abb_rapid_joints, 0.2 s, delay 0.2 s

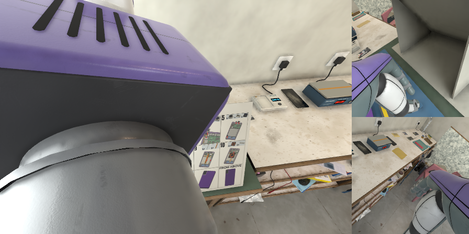R joints 123 25 -68 125 -97 111 -84, 355 -11 1266, 0 0 -100, 100 0 0, 96, tips 15 -12 123, 21 106 124, 4 106 125, -13 107 122. L joints -5 120 -81 115 55 49 14, 86 433 931, -12 -17 -98, -88 48 2, 4, tips 16 -32 124, 16 -58 125, 7 -44 72, -10 -40 64. Torso joints 508. Base. Head 70 50. Camera 65 73 1399, 22 61 -76, 94 -34 0
T_ROB_R: MoveAbsJ [122.5,24.8,-68.3,125.1,-97.3,110.5,-84.2], vmax, fine, tool0;
T_ROB_R: g_MoveTo 96.0;
T_ROB_R: Set_thumb [14.9,-12.0,123.1];
T_ROB_R: Set_index [21.1,105.6,124.2];
T_ROB_R: Set_middle [4.0,106.2,125.3];
T_ROB_R: Set_ring [-12.5,106.7,121.6];
T_ROB_L: MoveAbsJ [-4.5,119.6,-81.0,114.8,54.5,48.5,14.4], vmax, fine, tool0;
T_ROB_L: g_MoveTo 3.8;
T_ROB_L: Set_thumb [15.6,-32.3,123.8];
T_ROB_L: Set_index [15.8,-58.4,124.8];
T_ROB_L: Set_middle [6.6,-43.8,71.7];
T_ROB_L: Set_ring [-9.8,-40.4,63.6];
Set_torso [507.6];
Set_base [0.0,0.0,0.0];
Set_head [70.2,49.7];

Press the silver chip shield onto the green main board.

T_ROB_L: MoveAbsJ [-9.7,118.7,-67.9,108.9,46.0,47.2,25.5], vmax, fine, tool0;
T_ROB_L: g_MoveTo 4.6;
T_ROB_L: Set_thumb [15.4,-32.6,123.7];
T_ROB_L: Set_index [15.8,-61.0,125.8];
T_ROB_L: Set_middle [6.5,-43.8,74.1];
T_ROB_L: Set_ring [-9.8,-40.1,65.8];
Set_base [0.0,-0.1,0.0];
